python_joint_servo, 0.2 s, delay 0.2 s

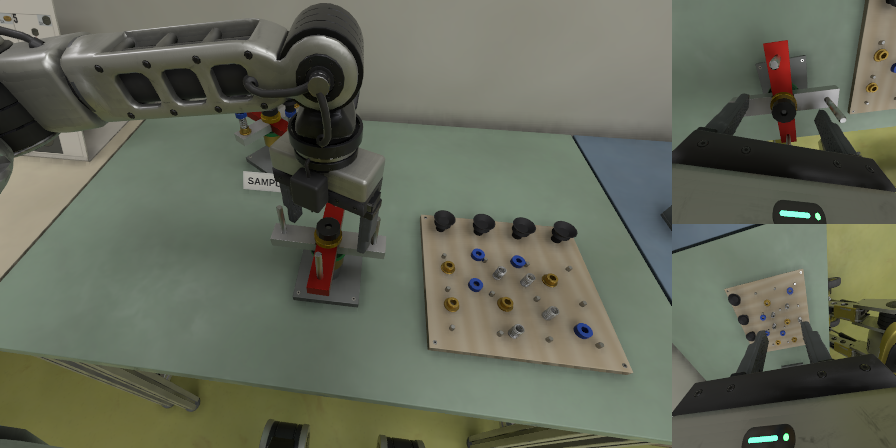R joints 103 73 -76 122 -72 110 -37, 330 -300 1052, 0 0 -100, -100 0 0, 47. L joints 85 26 -83 113 -93 96 64, 363 48 928, 0 0 -100, -38 -93 0, 92. Torso joints 376. Base. Camera 115 9 1243, 62 7 -78, 12 -99 0
right.servo_j([1.792, 1.277, -1.326, 2.132, -1.261, 1.918, -0.653])
right.gripper.move(0.047)
left.servo_j([1.476, 0.446, -1.447, 1.966, -1.617, 1.682, 1.124])
left.gripper.move(0.092)
torso.move(0.376)
base.move(0.000, 0.000, 0.000)

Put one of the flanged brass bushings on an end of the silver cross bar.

left.gripper.move(0.041)
